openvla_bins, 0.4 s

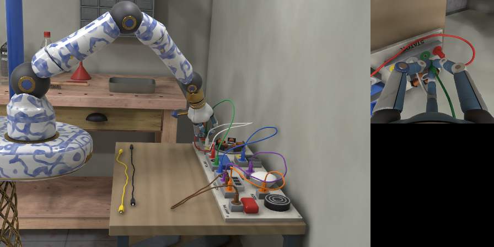R 76 34 1708, 22 69 69, 49 -69 54, 6, tips 0 -12 144, 9 4 145, -11 5 145. Base. Camera 562, 6 -96 -27

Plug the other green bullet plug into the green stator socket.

129 137 131 111 124 137 16 128 128 128 128 128 128 128 128 128 128 128 128
